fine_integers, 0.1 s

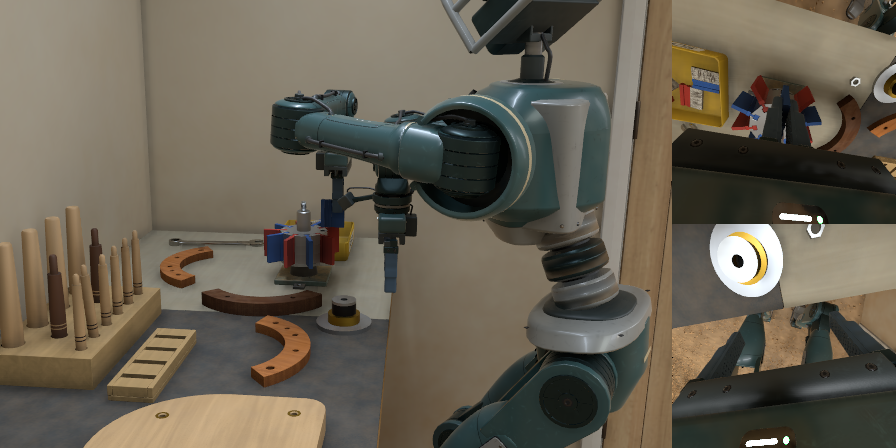R 247 58 826, 0 0 -100, 45 -89 0, 109. L 446 -94 901, 1 -1 -100, -41 91 -1, 7. Base. Camera -347 1281 1271, 49 -84 -25, -86 -50 1
24746,5842,82620,-30542,-7346,-34,10934,44601,-9367,90061,-6615,30677,-135,698,0,0,0

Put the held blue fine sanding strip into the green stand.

24755,5837,82607,-30544,-7344,-33,10934,44670,-9259,89214,-6732,30754,-88,0,-10,-15,0
